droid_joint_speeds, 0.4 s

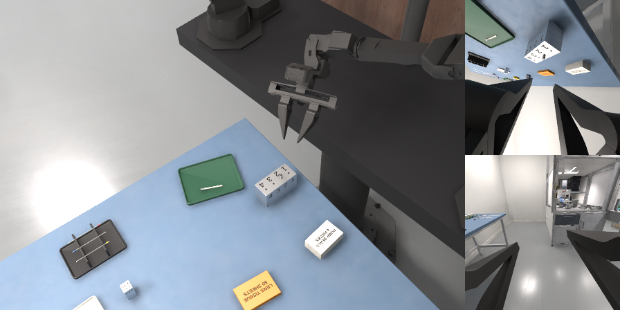R joints -107 -16 142 82 95 38, 196 -707 212, 99 -15 -6, -13 -96 25, 66. L joints 76 28 79 127 -89 -70, 324 75 131, 74 35 -57, -42 91 1, 30. Camera 807 566 952, -34 -52 -78, -76 65 -10

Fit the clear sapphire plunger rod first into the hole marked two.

[0.00, 0.00, 0.00, 0.00, 0.00, 0.00, 0.00, 0.10, -0.01, -0.10, 0.03, -0.14, -0.03, 0.55]
